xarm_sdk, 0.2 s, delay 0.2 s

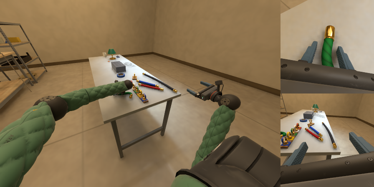R 438 -680 213, 98 -16 -7, -13 -94 30, 110. L 939 -237 19, 66 37 -65, 49 -87 0, 52. Camera 137 -51 543, 72 -42 -56, -50 -86 0
right.set_servo_cartesian([437.8, -680.3, 213.0, 103.5, -71.9, 68.0])
right.set_gripper_position(850)
left.set_servo_cartesian([939.1, -237.1, 18.7, -179.9, -49.3, 29.3])
left.set_gripper_position(399)

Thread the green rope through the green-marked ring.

right.set_servo_cartesian([437.1, -679.7, 213.7, 103.1, -71.8, 68.4])
left.set_servo_cartesian([940.3, -235.5, 16.5, -180.0, -49.3, 29.3])
left.set_gripper_position(90)
